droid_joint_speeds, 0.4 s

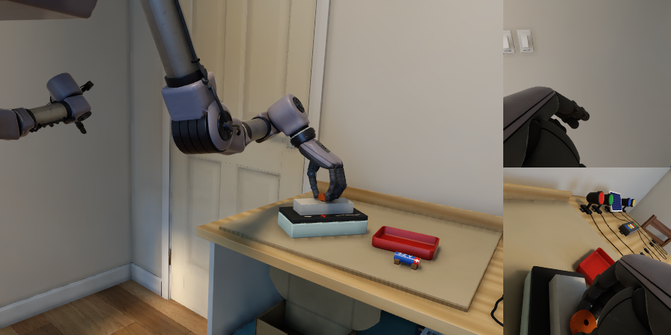R joints 15 9 77 -27 -90 85, 480 -446 902, -1 1 -100, 4 -100 -1, 20, tips 13 30 124, 22 65 125, 5 66 125, -12 62 122, -31 62 109. L joints 1 3 98 -48 -64 102, 517 408 1005, 61 14 -78, -8 -97 -24, 96, tips 15 12 123, 26 -105 124, 5 -106 125, -16 -106 122, -40 -102 103. Torso joints 655. Base. Camera -479 -624 1151, 91 36 -20, 37 -93 5

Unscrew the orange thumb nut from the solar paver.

[-0.51, 0.43, 0.62, 1.03, 0.94, -1.78, 0.94, 0.003, 0.000, -0.002, 0.000, 0.000, 0.000, 0.000, 0.000, 0.000, 0.000, 0.000, 0.000, 0.000, 0.000, 0.000, 0.01, 0.00, 0.00, 0.00, 0.00, 0.00, 0.00, 0.000, 0.000, 0.000, 0.000, 0.000, 0.000, 0.000, 0.000, 0.000, 0.000, 0.000, 0.000, 0.000, 0.000, 0.000, 0.000, 0.000, 0.000, 0.000]
